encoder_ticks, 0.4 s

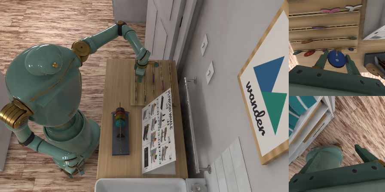R joints -4 5 -8 107 39 -112 45, 320 -221 610, 0 0 -100, 0 -100 0, 110. L joints 77 81 -60 118 132 -121 93, 406 403 962, 0 1 -100, 26 -96 -1, 52. Torso joints 269. Base. Camera 842 -410 2200, -24 48 -85, 85 52 5
2000,2102,1959,3262,2489,777,2563,110,2921,2970,1370,3391,3544,667,3105,52,269,0,0,2048

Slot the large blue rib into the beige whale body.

2000,2102,1960,3265,2491,775,2563,110,3044,2764,1293,3423,3623,564,3126,45,268,0,0,2048
